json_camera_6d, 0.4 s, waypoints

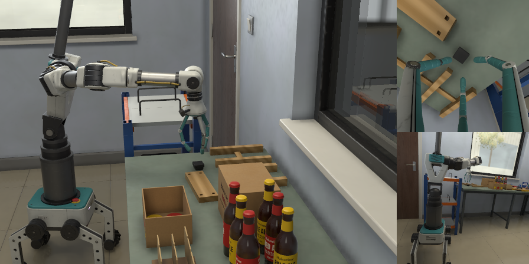R 0 66 2117, 7 95 31, -37 -27 89, 61, tips 0 -37 199, 32 18 200, -32 19 199. Base. Camera 1620, -1 -94 -34
{"arm": {"position": [0.000, 0.066, 2.117], "rotation": [-0.928, 0.175, -0.329, -0.367, -0.269, 0.890], "gripper": 0.061, "thumb": [0.000, -0.037, 0.199], "index": [0.032, 0.018, 0.200], "middle": [-0.032, 0.019, 0.199]}, "base": [0.000, 0.000, 0.000]}

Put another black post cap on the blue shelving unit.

{"arm": {"position": [0.001, 0.081, 2.106], "rotation": [-0.961, 0.106, -0.257, -0.277, -0.320, 0.906], "gripper": 0.061, "thumb": [0.000, -0.037, 0.199], "index": [0.031, 0.018, 0.200], "middle": [-0.032, 0.019, 0.199]}, "base": [0.000, 0.000, 0.000]}
